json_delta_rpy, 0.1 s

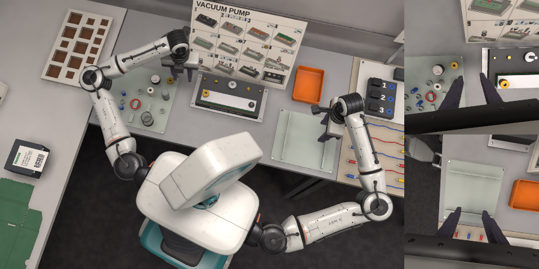R 490 -277 982, 0 0 -100, 98 22 0, 56. L 459 280 966, 0 0 -100, 34 -94 0, 44. Base. Camera -69 -76 2267, 26 14 -96, 45 -89 -1

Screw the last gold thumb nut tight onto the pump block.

{"left": {"position": {"x": 0.9, "y": 7.9, "z": -3.4}, "rotation": {"roll": -0.1, "pitch": 0.0, "yaw": 4.4}}}
